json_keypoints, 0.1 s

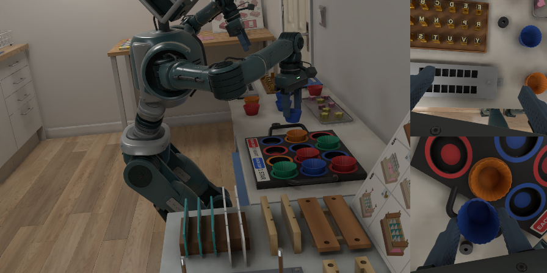R 413 -270 956, -1 0 -100, -71 -71 0, 48. L 336 299 1069, 37 -7 -93, -16 -99 1, 110. Base. Camera 174 -1610 1403, -3 94 -35, 100 -1 -10
{"right": {"points": [413.8, -270.1, 1075.6, 437.1, -246.0, 955.5, 388.8, -294.1, 955.8]}, "left": {"points": [291.3, 307.1, 1179.7, 325.6, 235.1, 1069.0, 346.3, 363.4, 1068.2]}, "base": [0.0, 0.0, 0.000]}

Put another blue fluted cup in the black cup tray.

{"right": {"points": [433.5, -320.3, 1075.6, 456.1, -297.2, 955.4, 409.4, -343.7, 955.7]}, "left": {"points": [291.4, 307.1, 1179.7, 325.7, 235.1, 1068.9, 346.3, 363.5, 1068.2]}}
